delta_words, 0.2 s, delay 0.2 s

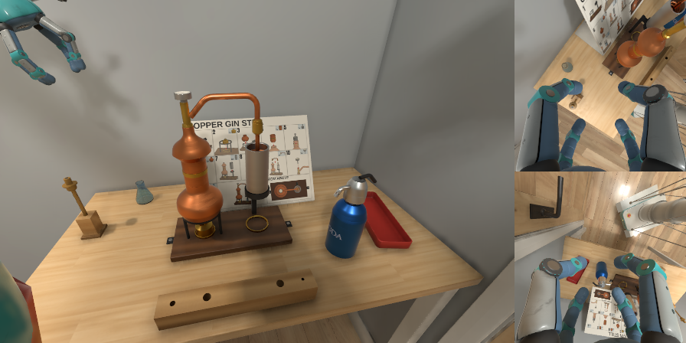R 358 -57 167, 0 100 -1, -95 0 31, 50, tips 0 -32 123, 32 0 124, 0 32 123, -32 0 123. L -377 40 455, 32 93 16, 94 -33 3, 64, tips 0 39 123, 38 0 123, 0 -38 123, -39 0 123. Base. Head 40 30. Camera 471, 0 50 86, 100 0 0

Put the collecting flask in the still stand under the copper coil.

R right 0 open 1t500500500i500500500m500500500r500500500 L left 18 down 6 near 2 ccw 3 open 1t500500500i500500500m500500500r500500500 B500500500 E500500
